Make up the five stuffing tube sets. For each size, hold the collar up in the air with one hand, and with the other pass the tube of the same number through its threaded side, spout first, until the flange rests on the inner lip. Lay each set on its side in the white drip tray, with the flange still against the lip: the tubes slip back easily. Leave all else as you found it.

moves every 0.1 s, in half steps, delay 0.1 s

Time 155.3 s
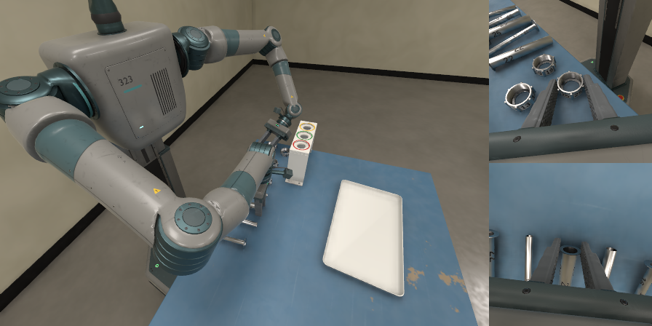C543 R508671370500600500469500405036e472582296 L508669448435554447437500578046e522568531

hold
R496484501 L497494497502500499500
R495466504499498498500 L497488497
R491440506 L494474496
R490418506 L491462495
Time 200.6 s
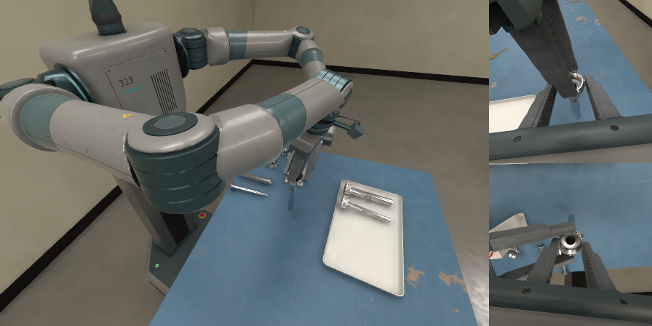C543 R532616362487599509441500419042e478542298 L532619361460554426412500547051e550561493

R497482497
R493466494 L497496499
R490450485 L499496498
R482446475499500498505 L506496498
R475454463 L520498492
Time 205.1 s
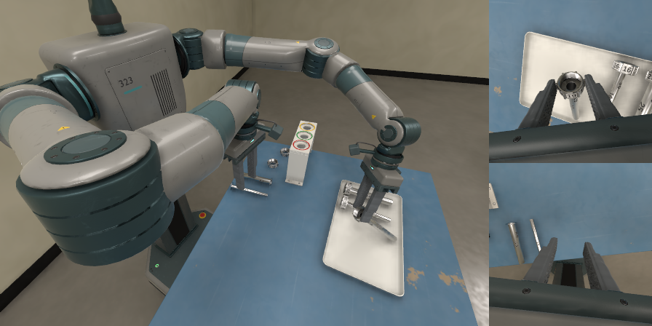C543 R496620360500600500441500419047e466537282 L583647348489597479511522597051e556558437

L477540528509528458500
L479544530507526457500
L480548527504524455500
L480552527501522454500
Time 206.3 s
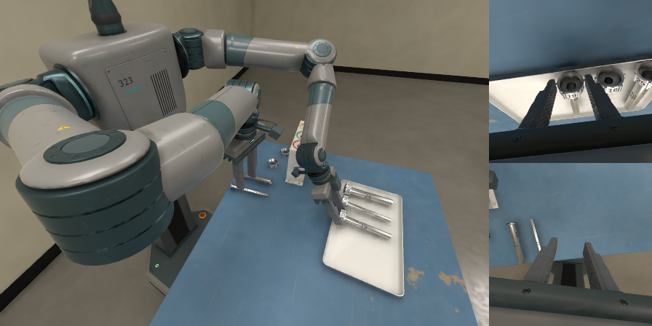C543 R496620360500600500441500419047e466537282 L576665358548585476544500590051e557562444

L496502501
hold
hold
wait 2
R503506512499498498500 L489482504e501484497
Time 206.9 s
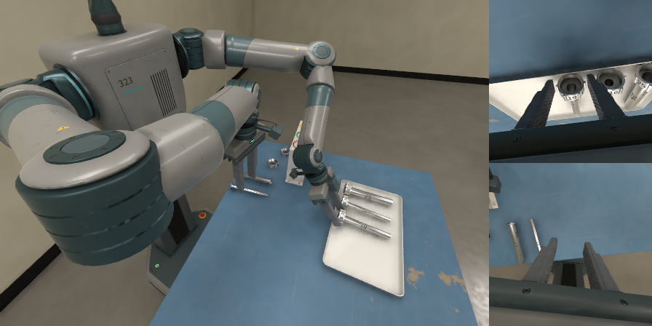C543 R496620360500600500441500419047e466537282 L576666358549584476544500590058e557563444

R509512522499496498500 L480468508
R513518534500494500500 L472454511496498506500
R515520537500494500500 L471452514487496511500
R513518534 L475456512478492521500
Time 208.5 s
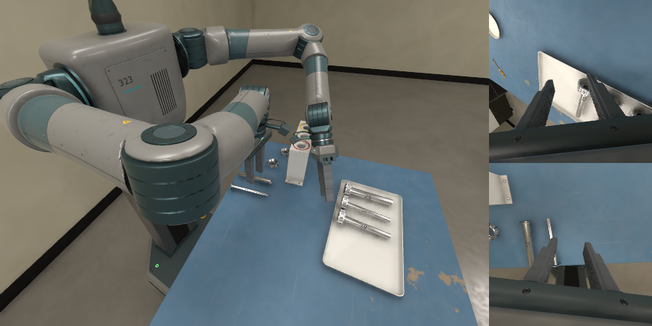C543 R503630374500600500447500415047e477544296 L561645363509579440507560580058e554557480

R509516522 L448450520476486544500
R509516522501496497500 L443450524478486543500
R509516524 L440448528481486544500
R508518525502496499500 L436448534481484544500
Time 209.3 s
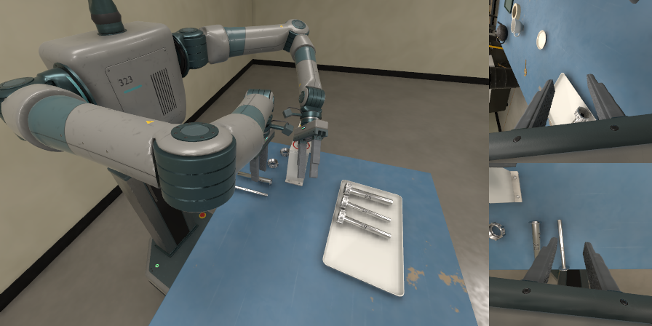C543 R507636382500600500450500413047e481549303 L544630373487563424462568563058e546557502

R510522526 L431464576490480545500
R510522526500496500500 L434474588492478546500
R510522526499496498500 L440480599494478545500
R511524528499496498500 L446492609496476545500
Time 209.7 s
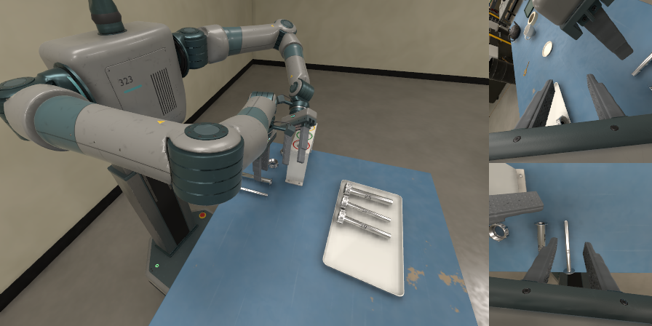C543 R509640386500600500452500412047e483552307 L534625385481555418439559553058e536559518

R511524528499496498500 L457500620497474542500
R511524528500496500500 L467512629499474541500
R511524528502496499500 L479522633500472539500
R512524525502496499500 L490532635502472538500
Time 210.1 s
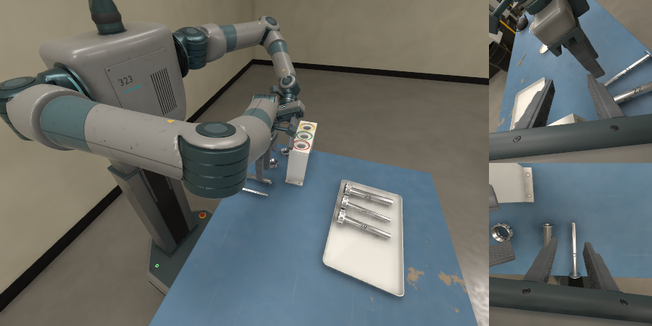C543 R511644391500600499454499411047e485555312 L527625405481549415421543543058e520558535

R511524523502496499500e505516517 L500540633503472535500e409472564
R509524524500496500500 L513548632503470531500
R509524524499496498500 L522556629505470528500
R509522524499496498500 L530562626506468528500
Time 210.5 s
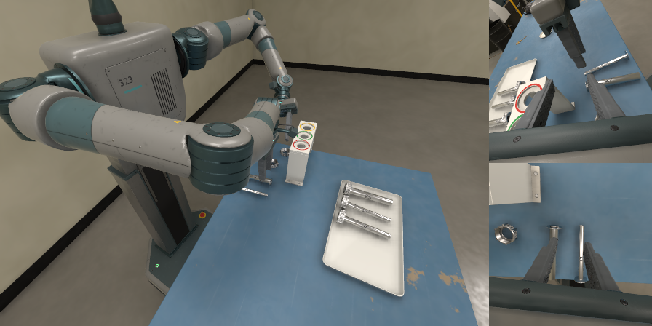C543 R513648395500600500456500410047e487558316 L528632426486547413408527529058e505553546

R509522524499496498500 L535568622506468526500
R509524524500496500500 L541572615508464525500
R509526524500496500500 L546574607509462522500
R509526524500496500500 L546572590511460522500
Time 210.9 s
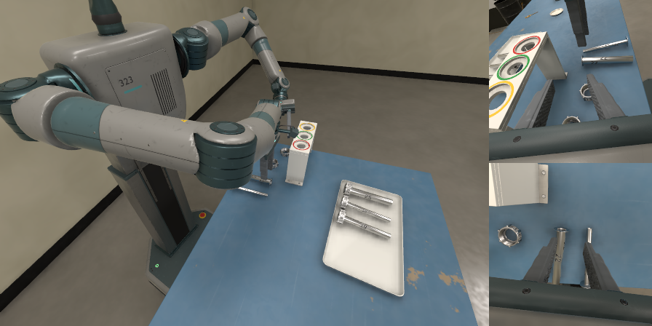C543 R515652399500600500458500409047e488560321 L534643445495548412401512512058e497551550

R509524524 L541568572512460519500
R509520522 L529556547510464515500
R507516517499498498500 L517540526511468511500
R504510509 L506522510
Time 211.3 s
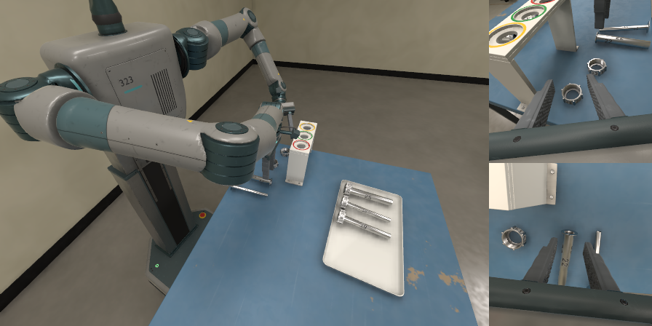C543 R517655402500600499459499409047e489563326 L540653456507552415400502494058e495552551

hold
hold
L497500499500498500500
hold
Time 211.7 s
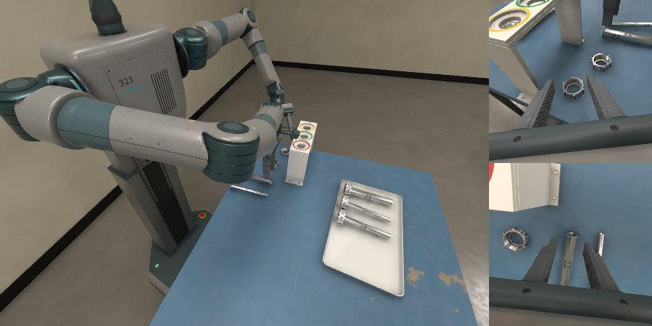C543 R518657404501600499460499408047e490564328 L541656457513555417401500485058e494552551

L497498499
hold
R499506498502500499497 L497504493500502500500
R505518496 L500514483500504500500
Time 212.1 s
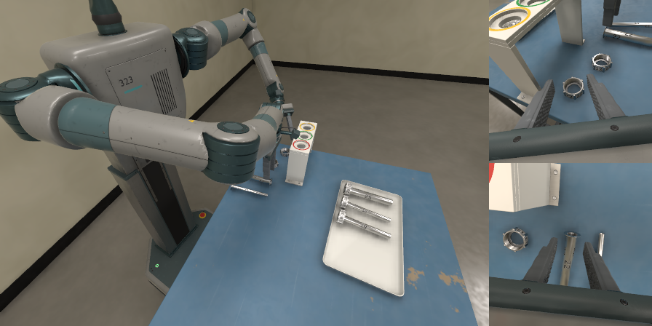C543 R518657404501600499460499408047e490564328 L541656457513555417401500484058e494552551

R510534492503500501500 L500528472499506498500
R510548492 L501542470499508498500
R508552493 L500548472
R503552497 L498548479e565520464
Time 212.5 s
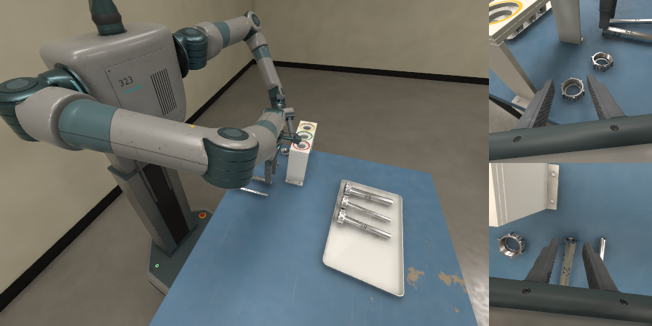C543 R519663403500600500460500408044e489568327 L541661453510554417401500488058e499555549

R501542497 L499542486502502499500
R497532499 L496532491
R498520501 L498522494
hold
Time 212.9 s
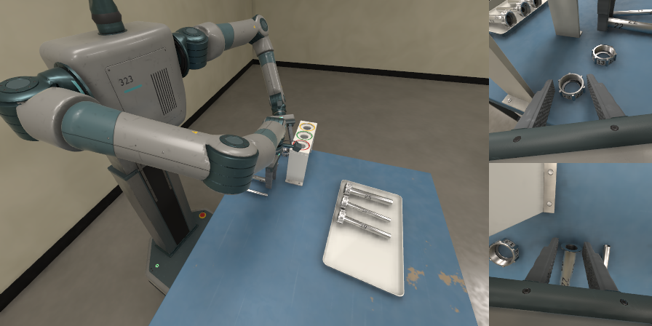C543 R520670403500600500460500408044e489572328 L541667451509555417401500489058e508558544

hold
R497500499500502500500
R497500499500502500497 L497498499500500500460
L497498499500500500460
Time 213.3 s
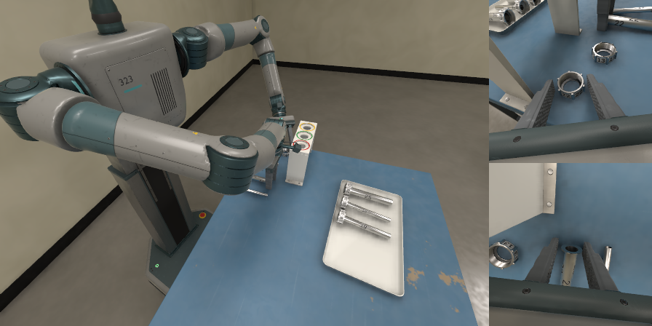C543 R520671403500600500460500409044e488573329 L541669451509555417401500489053e510558543

R497500499500500500497 L497500499500500500490
L497500499500500500490
R497498499500500500497 L497500499500500500490
hold
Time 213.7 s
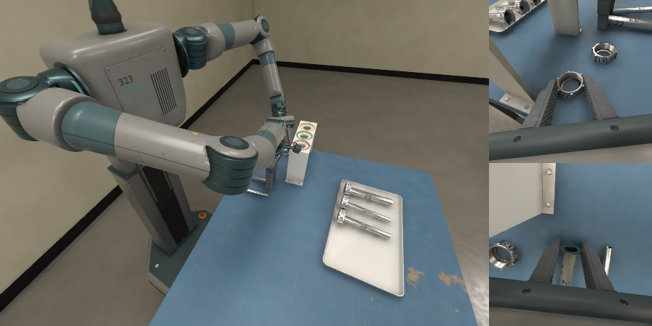C543 R520671403500600500459500409036e488574329 L541669451509555417401500489047e510558543

hold
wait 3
R496482500 L496494501
R496464500 L496486501
R492436501499500498500 L496472506
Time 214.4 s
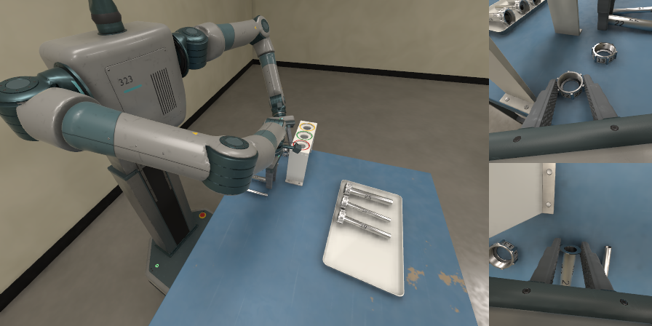C543 R520670403500600500459500409036e488573329 L541669451509555417401500489047e510558543

R490412502e507468495 L496456512e473478519
R486388503e507432491 L494438522500504500500
R486372503e507420491 L492420533500506500500
R486360503e506402489 L492404540497514499500
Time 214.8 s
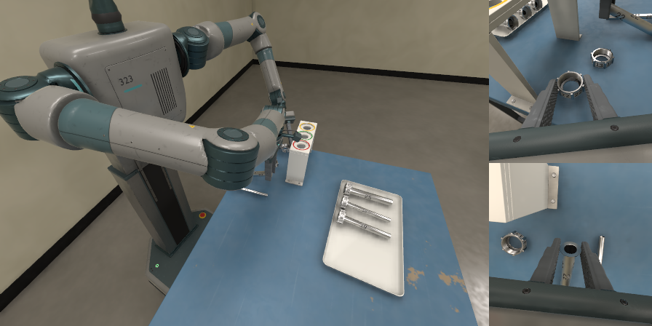C543 R519656403501600500459500409036e489567327 L541662453509555417401500490047e505555546

R486354503 L491396542497518499500
R486350503 L492392540500524500500
R487350501 L490390534500526500500
R489352500500502500500 L490390519500528500500
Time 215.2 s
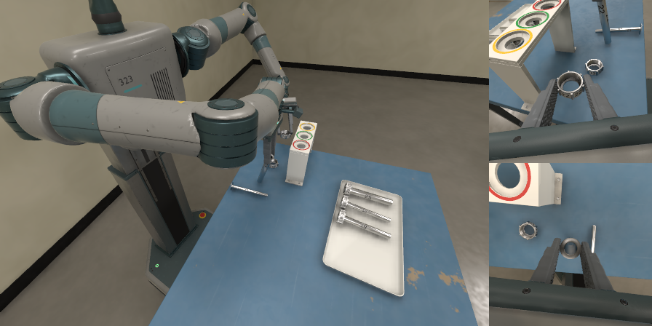C543 R517634404501600500459500409036e490551324 L540646460501554416400500499047e495547551

R490352497500504500500 L488390503500528500500
R493352492499510498500 L490394474500530500500
R497352486497516497500 L490402448500532500500
R503360480497520497500 L491418416500532500500
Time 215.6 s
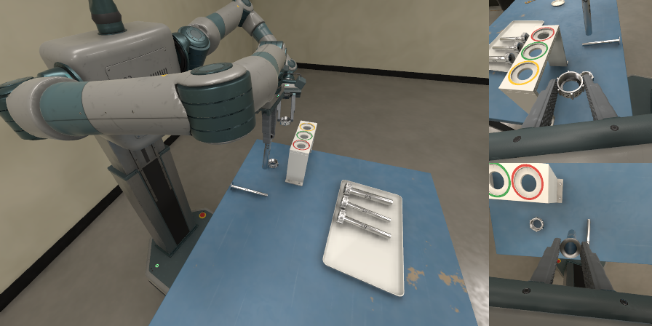C543 R516610403502600500456500410036e488537323 L539629459488555417401500515047e491540552

R507370474497522497500 L491434390498532501500
R511388468497520497500 L492452370498528501500
R514404464497518497500 L492466359498526501500
R517420461497516497500 L491478355500524500500
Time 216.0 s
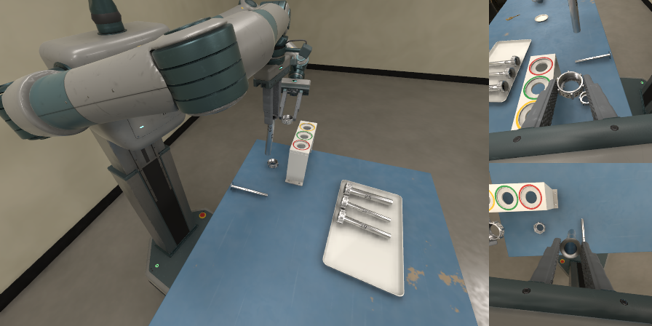C543 R518590399503600498446500416036e485524321 L538619443473555421405500532047e499543549

R520432458498516494500 L490486354499522498500
R520442458499516496500 L488494354499520498500
R521450455499516496500 L486498353497518499500
R522456453497514497500 L484502354497518499500
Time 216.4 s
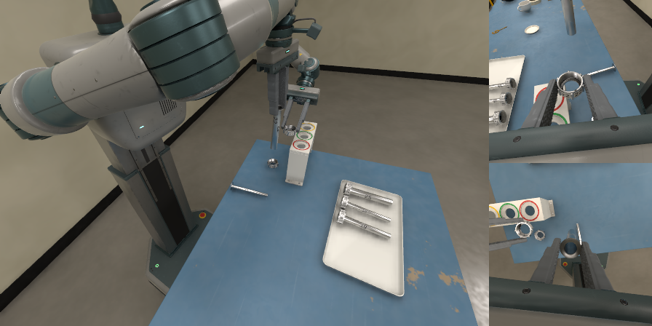C543 R521581394505600496440500420036e482517319 L537618423464555424409500542047e514554540

R523464450497514497500 L484504354499520498500
R525472449497514497500 L481504357500520500500e596566383
R525480447497514497500 L476504361500520500500
R522490453498514494500 L470500374500520500500
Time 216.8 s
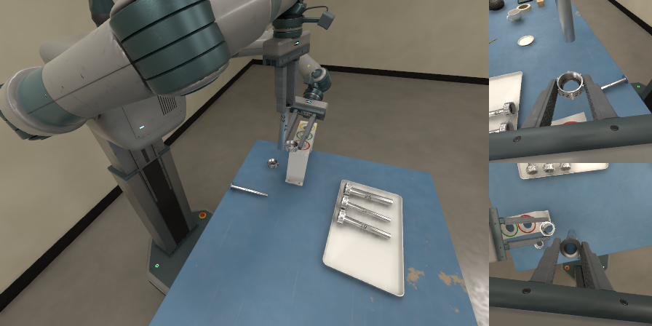C543 R525575386506600495434500425036e479514316 L535619400456554428415500552047e530567524

R518500459498514494500e492496486 L469498392499518498500
R512508470499512496500 L469494420499516498500
R506510478497510497500 L474492444499512498500
R502508489 L481492469
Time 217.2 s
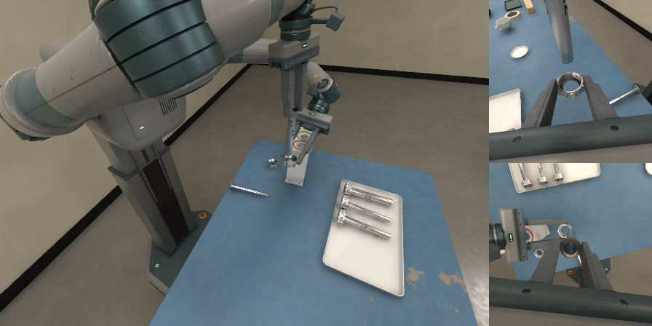C543 R529575379507599493428500431036e478513313 L531619380448554434421500562047e541573507

hold
hold
hold
hold
hold
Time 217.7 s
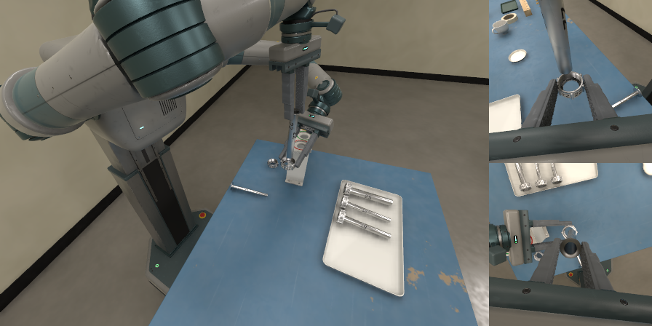C543 R530576378508599492427500432036e478513312 L530618377447555435423500563047e543574503

hold
hold
R496498500
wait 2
R496508500504500499500 L496498500
R494518502506500500500
R494528502508500499500
R496532500508500499500
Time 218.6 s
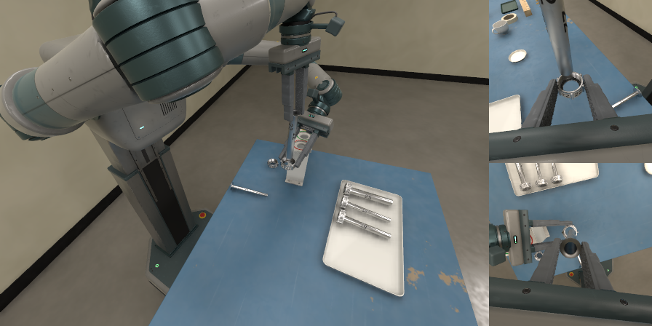C543 R530576378508599492427501432036e478514311 L529618377447554435423500563047e543574503

R497534499
R497534497504500499500
R496534500
R496536500
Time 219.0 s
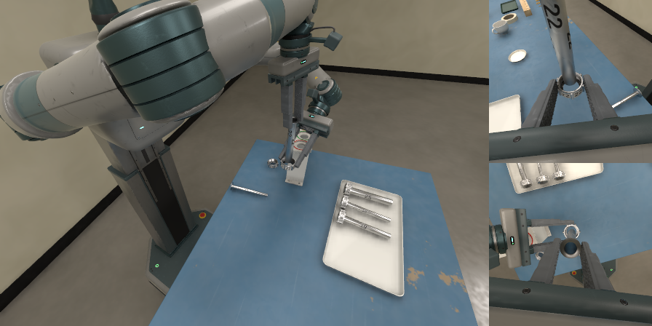C543 R530582378508600496427504432036e478518309 L529618377447555435423500563047e543574503

R496544500
R497556499
R496576500
R496590501
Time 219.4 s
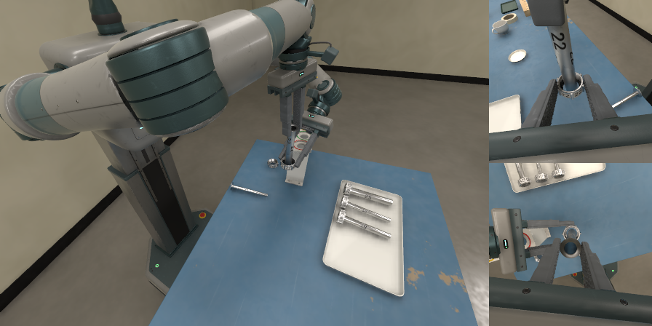C543 R530589378509600497427504432036e479522307 L529618377447555435423500563047e543574503

R496596501
R496594501
R496582500
R496570500
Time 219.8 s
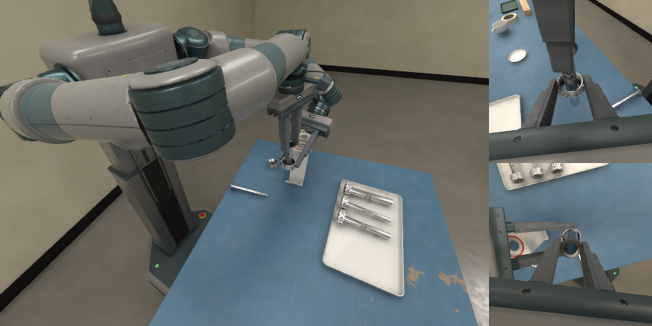C543 R530604378508600497427504432036e481531307 L529618377447555435423500563047e543574503

R496554500
R496538500500500500506
R496522500
hold
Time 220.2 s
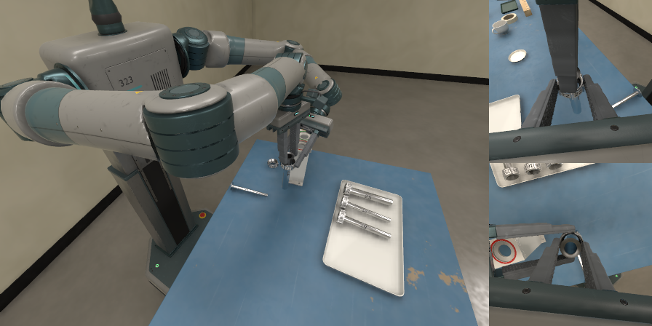C543 R530614378509600497427504432038e482537307 L529618377447555435423500563047e543574503

hold
hold
R497498499
hold
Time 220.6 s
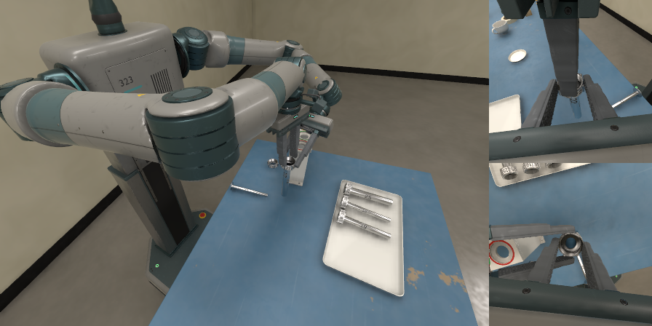C543 R530616378508600497427504432042e482538307 L529618377447555435423500563047e543574503

hold
hold
hold
R495482498
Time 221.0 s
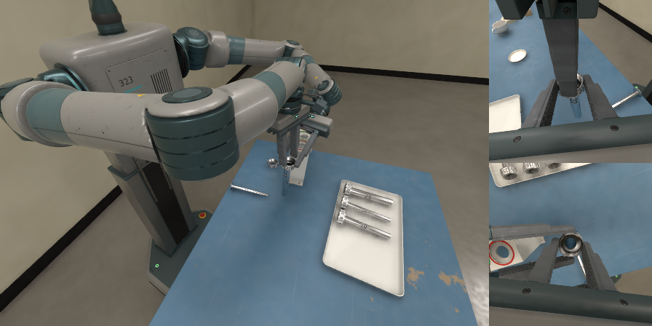C543 R530616378508600497427504432042e482538307 L529618377447555435423500563047e543574503

R491464495
R486450486 L499496498
R479446478499500498505 L504496494
R471456469e475468465 L517496483
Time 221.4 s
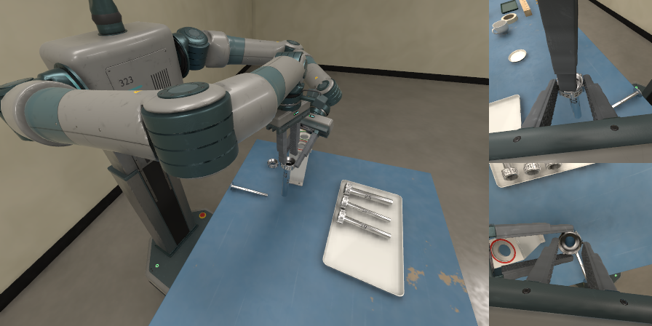C543 R529612377508600497427504432042e481536306 L529618377447554435423500563047e543574503

R462470459502500499500 L533498468497496499500
R452478448501500502500 L557498448497494497500
R441484442501500504500 L576498430496490495500
R434484442 L594496416496488495500
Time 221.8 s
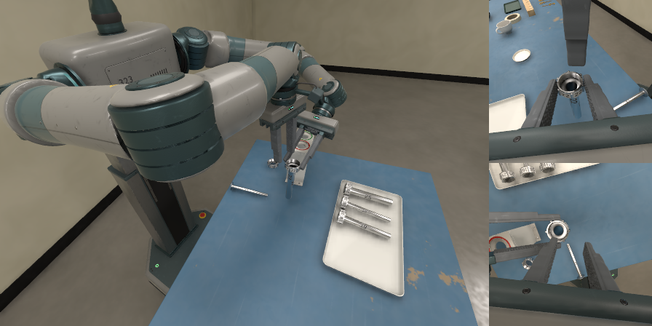C543 R524606371509600497427505432047e477531299 L534618374448554434422501562047e544575499

R431486445501500504500 L604496408496488495500
R434490457 L608498404495486493500e530510402
R438496468501500504500 L611498401495486493500
R444504483501500504500 L613500400493484492500
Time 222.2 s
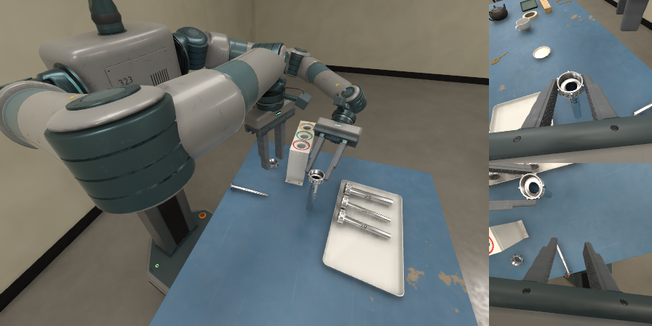C543 R514604363508600498427504432047e470530289 L550618360453554430419504558047e549578486

R448512494502500506500 L614502402493484494500
R454522507 L614506402493482492500
R460530518500500506500 L613508400494482491500
R463544527 L611516401494480490500
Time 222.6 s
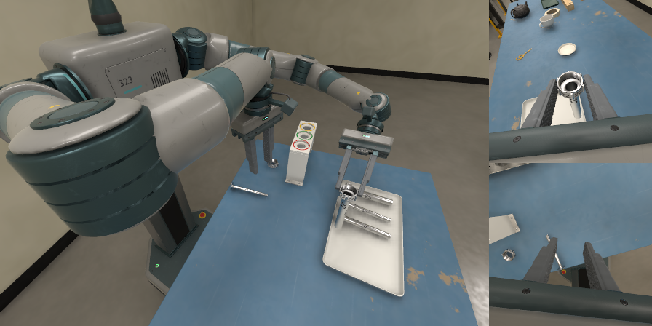C543 R507606361506600499426503432047e467531285 L569619344460553425415508551047e553580469

R466554535502500506500 L610524403492478490500
R471564537e522538517 L601534411492478490500
R477566535502500506500e522540517 L590542422492478490500
R483560528e519540516 L568548439492480490500
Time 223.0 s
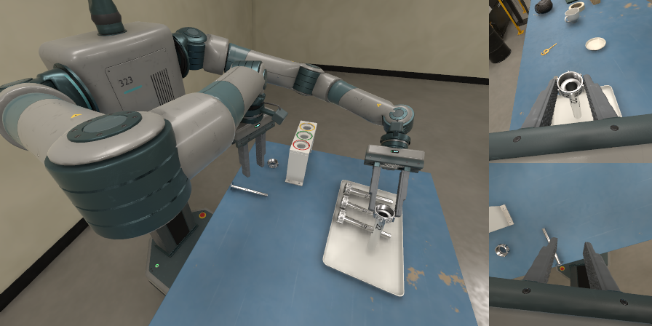C543 R502614366503600499426502432047e470536288 L586623329470551419410514542047e553582450

R486550520501500504500 L549548455494482491500
R492532512 L522538474497496488500
R494518507 L499526486502510484500
L480512493506524476500
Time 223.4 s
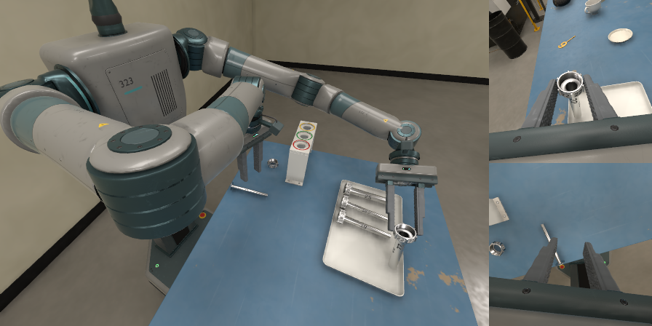C543 R500623369501600500426500432047e473541290 L596630321479549416408519534047e551586440

R496502500 L469506497509534473500
L464506501510538470500
L461508505512542470500
L462508506512542470500
